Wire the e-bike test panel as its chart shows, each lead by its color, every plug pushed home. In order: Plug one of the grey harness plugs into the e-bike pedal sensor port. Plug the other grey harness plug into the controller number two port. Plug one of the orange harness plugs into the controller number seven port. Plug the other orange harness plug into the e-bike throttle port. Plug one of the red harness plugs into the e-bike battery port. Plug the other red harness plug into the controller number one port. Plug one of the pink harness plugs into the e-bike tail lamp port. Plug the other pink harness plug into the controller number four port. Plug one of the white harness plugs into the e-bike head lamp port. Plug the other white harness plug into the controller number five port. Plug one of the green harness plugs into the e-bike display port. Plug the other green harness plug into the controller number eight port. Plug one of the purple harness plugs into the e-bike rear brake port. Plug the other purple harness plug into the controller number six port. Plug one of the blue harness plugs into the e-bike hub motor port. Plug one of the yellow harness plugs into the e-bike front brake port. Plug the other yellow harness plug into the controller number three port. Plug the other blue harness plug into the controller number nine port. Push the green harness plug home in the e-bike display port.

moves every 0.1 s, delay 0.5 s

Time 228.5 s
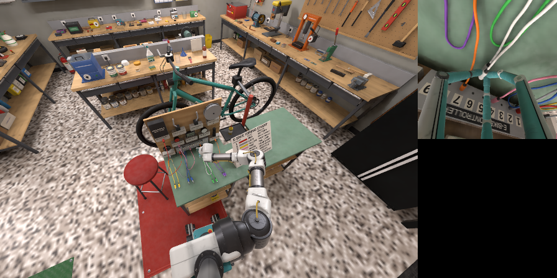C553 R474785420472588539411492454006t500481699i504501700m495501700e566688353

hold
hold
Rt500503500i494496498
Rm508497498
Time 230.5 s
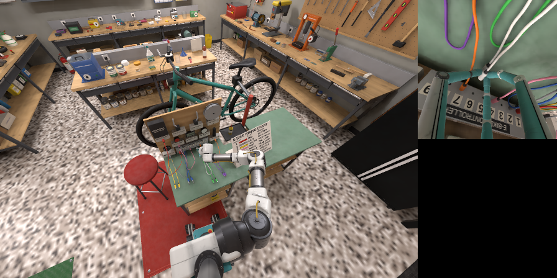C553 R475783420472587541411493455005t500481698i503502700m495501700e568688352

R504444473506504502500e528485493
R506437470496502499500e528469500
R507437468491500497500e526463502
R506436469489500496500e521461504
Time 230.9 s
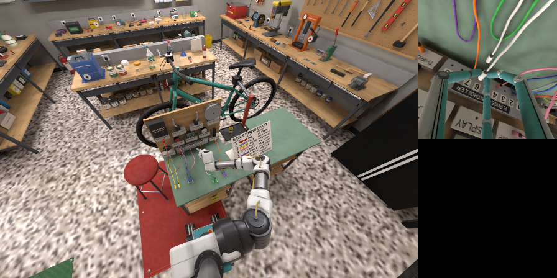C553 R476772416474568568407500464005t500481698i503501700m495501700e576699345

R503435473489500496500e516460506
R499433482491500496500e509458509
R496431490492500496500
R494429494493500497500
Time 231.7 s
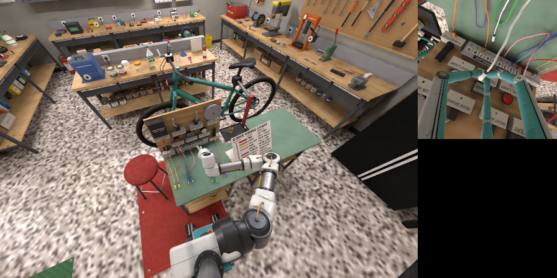C553 R479726398478571567405500469005t500482698i503502700m495501700e584679349

R492430498505500501500e498460503
R491430499508500502500e498461501
R492430498509500502500
R494434495509500503500
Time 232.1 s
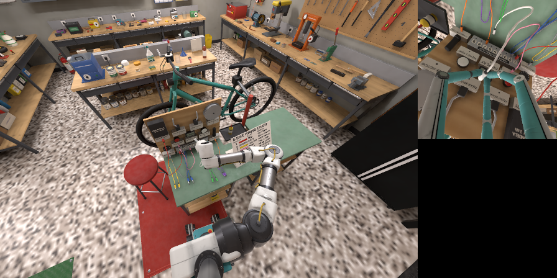C553 R478701395479575563405500469005t500481698i503502700m495501700e580666353

R495441494508500502500
R496455494506500502500
R496469496504500501500
R497484498
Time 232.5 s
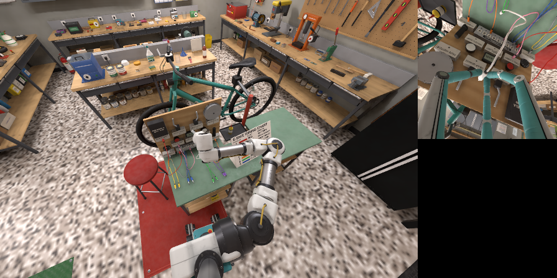C553 R476676394478569568405500469005t500481698i503502700m495501700e577653355

hold
hold
hold
hold
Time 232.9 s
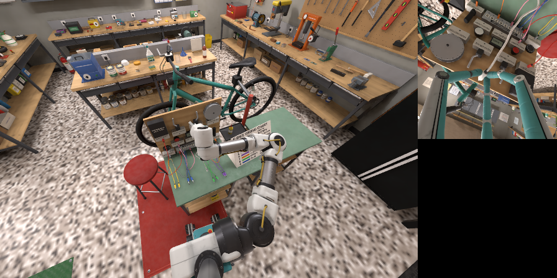C553 R475658392476563574405501469005t500481698i503502700m495501700e575646355

hold
hold
R496500501
hold
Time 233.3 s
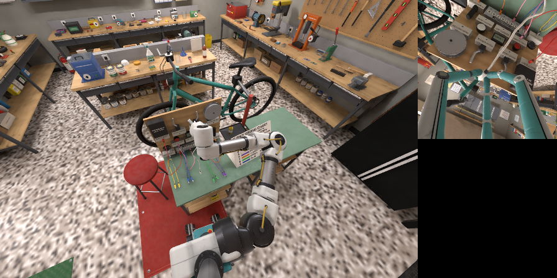C553 R475656391476563574405501469005t500481698i503502700m495501700e574645355

hold
hold
hold
hold
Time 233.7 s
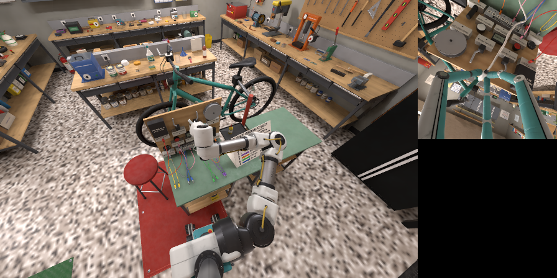C553 R475656391476563574405501469005t500481698i503502700m495501700e574645355

hold
hold
hold
hold
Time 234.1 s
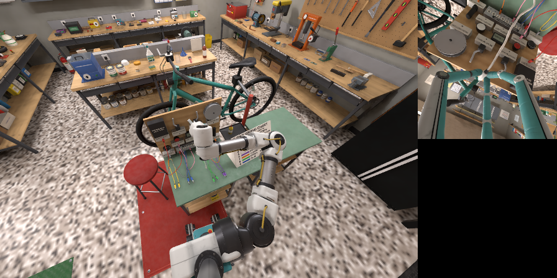C553 R475656391476563574405501469005t500481698i503502700m495501700e574645355

hold
hold
hold
hold
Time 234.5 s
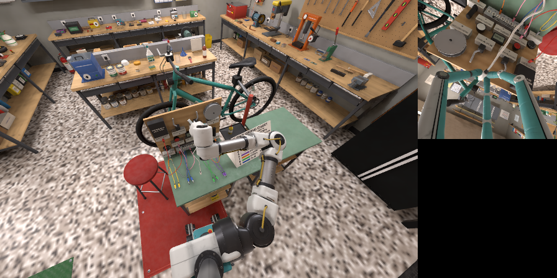C553 R475656391476563574405501469005t500481698i503502700m495501700e574645355

hold
hold
hold
hold
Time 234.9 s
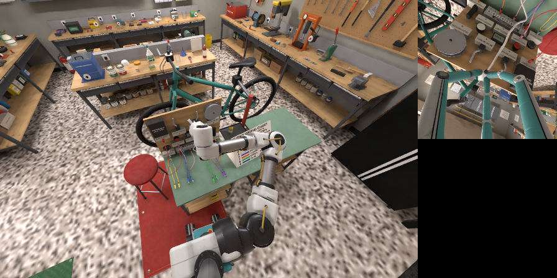C553 R475656391476563574405501469005t500481698i503502700m495501700e574645355

hold
hold
hold
hold
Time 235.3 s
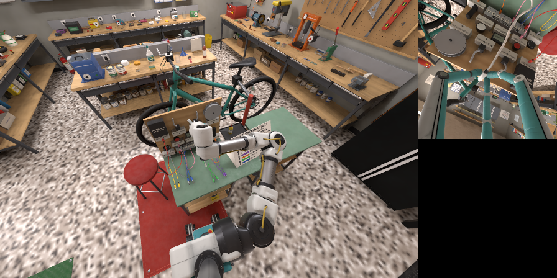C553 R475656391476563574405501469005t500481698i503502700m495501700e574645355

hold
hold
hold
hold
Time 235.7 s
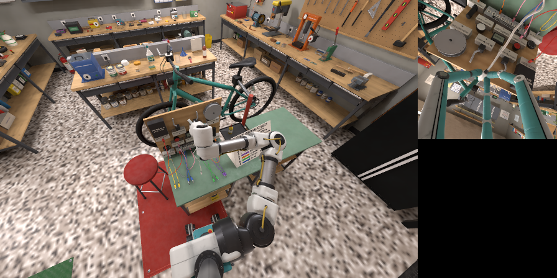C553 R475656391476563574405501469005t500481698i503502700m495501700e574645355

hold
hold
hold
hold
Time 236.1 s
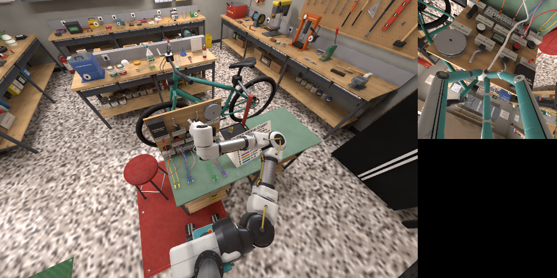C553 R475656391476563574405501469005t500481698i503502700m495501700e574645355

hold
hold
hold
hold
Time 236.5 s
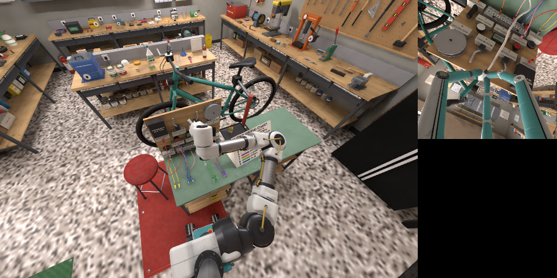C553 R475656391476563574405501469005t500481698i503502700m495501700e574645355

hold
hold
hold
hold
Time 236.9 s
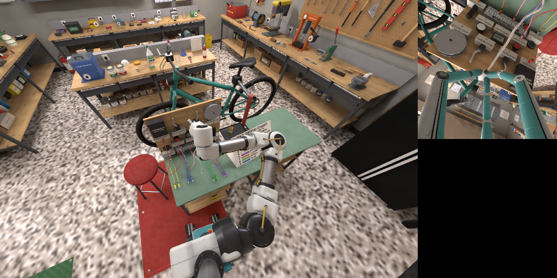C553 R475656391476563574405501469005t500481698i503502700m495501700e574645355

hold
hold
hold
hold
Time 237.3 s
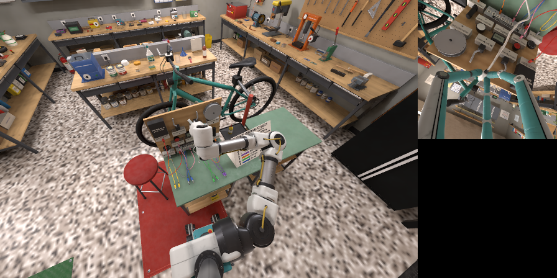C553 R475656391476563574405501469005t500481698i503502700m495501700e574645355

hold
hold
hold
hold
